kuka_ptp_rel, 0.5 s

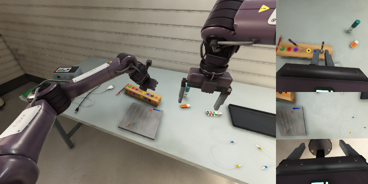R joints 140 13 -124 86 -75 49 155, 505 -80 1055, 0 0 -100, 0 -100 0, 110. L joints 81 34 -72 78 -61 -26 105, 711 130 931, 63 -18 -76, -28 -96 0, 17. Torso joints 630. Camera 138 27 1354, 75 24 -62, 30 -95 0

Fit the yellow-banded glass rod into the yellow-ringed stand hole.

R: PTP_REL {A1 0.08, A2 0.09, A3 0.10, A4 0.18, A5 -0.02, A6 -0.05, A7 0.11}
L: PTP_REL {A1 -0.28, A2 -4.72, A3 -1.24, A4 -8.78, A5 3.87, A6 1.20, A7 -4.81}
